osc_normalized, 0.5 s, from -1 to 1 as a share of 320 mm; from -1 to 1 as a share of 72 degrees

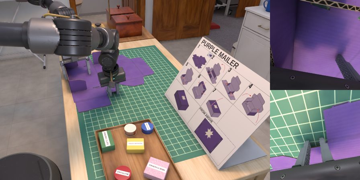R 597 -239 15, 12 15 -98, -98 19 -9, 24. L 504 -6 15, -1 -25 -97, 99 -12 2, 110. Base. Camera 260 -1009 624, 41 70 -58, 86 -50 0

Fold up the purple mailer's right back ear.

[0.019, 0.099, 0.125, 0.036, 0.046, 0.023, 0.56, 0.000, 0.000, 0.000, 0.000, 0.000, 0.000, -1.00, 0.000, 0.000, 0.000]
